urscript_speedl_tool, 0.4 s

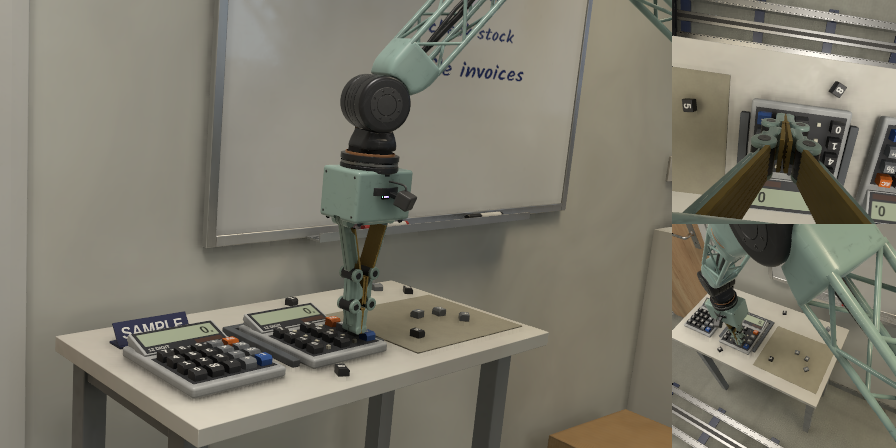R 61 389 1274, 0 100 0, -74 0 -68, 0. Base. Camera 1248, 1 19 98, 100 -8 0

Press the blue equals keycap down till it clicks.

speedl(in_tool([0.001, -0.055, 0.023, 0.00, 0.00, 0.00]), a=5)
rq_move(255)
set_base([0.000, 0.000, 0.000])
